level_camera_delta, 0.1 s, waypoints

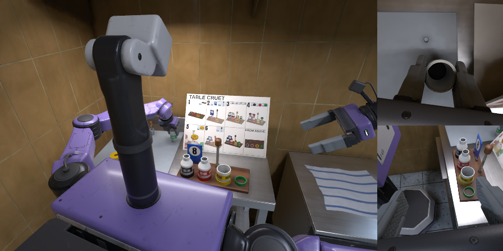R 321 308 476, -81 53 25, 24 -11 97, 94. L -103 583 982, 17 89 42, 93 0 -37, 37. Base. Camera 648, -2 48 87, 100 3 0

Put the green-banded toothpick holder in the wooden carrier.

R499500501 L500487500501500500490 B500500501
